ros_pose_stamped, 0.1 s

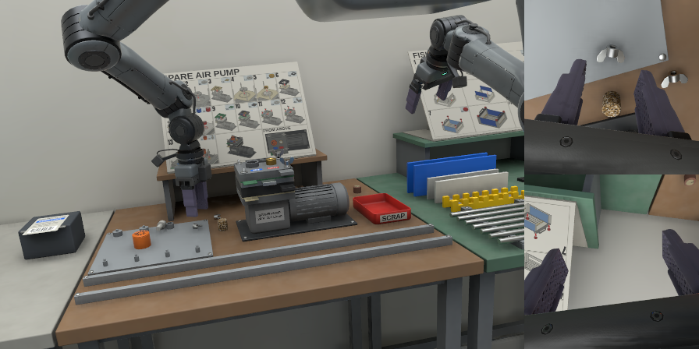R 416 -288 1135, 60 -8 -79, -17 96 -23, 94. L 422 348 922, 0 0 -100, 88 -48 0, 49. Base. Camera -669 340 1268, 96 -15 -24, -17 -98 -9
right_pose: {position: {x: 0.4163, y: -0.2880, z: 1.1350}, orientation: {x: -0.119, y: 0.940, z: -0.083, w: 0.310}}
right_gripper: {position: 0.0940}
left_pose: {position: {x: 0.4225, y: 0.3478, z: 0.9220}, orientation: {x: 0.861, y: 0.508, z: 0.000, w: 0.001}}
left_gripper: {position: 0.0493}
base: {forward: 0.0000, left: 0.0000, turn_left: 0.000}

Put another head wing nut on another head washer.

right_pose: {position: {x: 0.4164, y: -0.2879, z: 1.1350}, orientation: {x: -0.119, y: 0.940, z: -0.083, w: 0.310}}
left_pose: {position: {x: 0.4226, y: 0.3492, z: 0.9140}, orientation: {x: 0.862, y: 0.507, z: 0.000, w: 0.001}}
base: {forward: 0.0001, left: 0.0000, turn_left: 0.000}
